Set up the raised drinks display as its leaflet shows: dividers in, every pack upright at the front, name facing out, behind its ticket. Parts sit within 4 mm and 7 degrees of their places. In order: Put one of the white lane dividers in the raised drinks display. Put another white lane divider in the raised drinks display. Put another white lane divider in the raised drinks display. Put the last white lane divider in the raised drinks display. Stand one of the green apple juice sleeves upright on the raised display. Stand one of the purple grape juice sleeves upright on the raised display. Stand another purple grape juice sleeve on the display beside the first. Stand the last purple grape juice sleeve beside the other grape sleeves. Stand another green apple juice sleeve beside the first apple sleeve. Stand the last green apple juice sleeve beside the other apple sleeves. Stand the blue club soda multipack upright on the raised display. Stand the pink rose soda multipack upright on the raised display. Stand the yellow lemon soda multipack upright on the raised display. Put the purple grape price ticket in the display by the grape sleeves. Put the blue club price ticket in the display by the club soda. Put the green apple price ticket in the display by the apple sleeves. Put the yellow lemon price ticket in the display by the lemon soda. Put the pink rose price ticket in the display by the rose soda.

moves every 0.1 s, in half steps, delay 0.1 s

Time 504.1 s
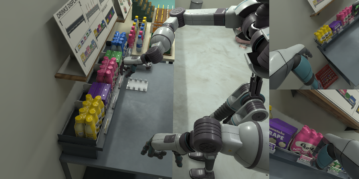C542 R492716525468595503410469529004t521541653i524575655m509554593e585654617 L534683354500600500595500469085t521514652i522370652m509446593e669627324

R540480509501490494500t500497500i499504500
R579462516501480492500t500494500i499507500e538466561
R596450523500478490500t500490500i499510500e545456571
R598452522502480489500t500489500i499511500e546460566
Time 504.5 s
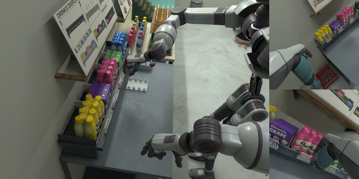C542 R503711526471596502406472521009t521537653i523579655m509554593e591649627 L533683354500600500595500469085t521514652i522370652m509446593e669627324

R597454520502482489500t500488500i499511500e547462560
R590452518502482489500t500488500i498511500e548460554
R582460516502482489500t500488500i499511500e543464548
R571466514503484491500t500488500i499511500e537468540
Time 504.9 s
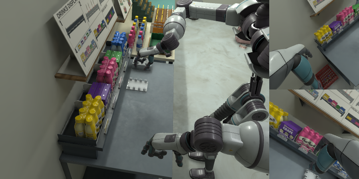C542 R523701531478597500403478507030t521523653i522593655m509554593e601641639 L534683354500600500595500469085t521514652i522370652m509446593e669627324

R557474512503486491500t500489500i500511500e531474530
R540478509503488493500t500489500i500512500e525476522
R521490505501492494500t500489500i500512500
R506498501t500488500i500511500
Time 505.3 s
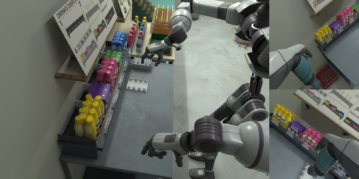C542 R534695533482598500402482497051t521509653i521607655m509554593e606637644 L534683354500600500595500469085t521514652i522370652m509446593e669627324

Rt500488500i500511500
Rt500488500i500511500
Rt500489499i500510498
Rt501490499i501509498
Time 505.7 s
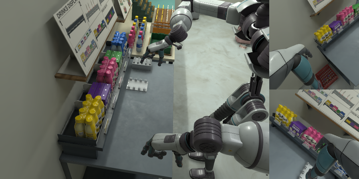C542 R534695533483599500402483497074t521494654i521623655m509554593e606637644 L534683354500600500595500469085t521514652i522370652m509446593e669627324

hold
Ri500506498
Rt500499500
hold
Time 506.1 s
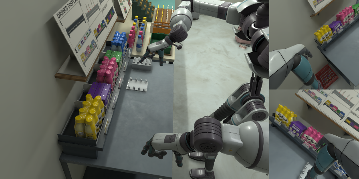C542 R534695533483599500402483497084t522486652i522626654m509554593e606636644 L534683354500600500595500469085t521514652i522370652m509446593e669627324

Ri500503499
hold
hold
hold
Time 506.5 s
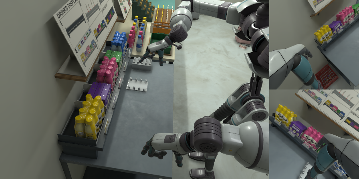C542 R534695533483599500402483497084t522486652i522628653m509554593e606636644 L534683354500600500595500469085t521514652i522370652m509446593e669627324

hold
hold
hold
hold
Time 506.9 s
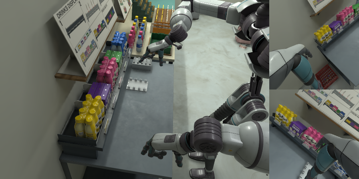C542 R534695533483599500402483497084t522486652i522628653m509554593e606637644 L534683354500600500595500469085t521514652i522370652m509446593e669627324

hold
hold
hold
hold
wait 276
done
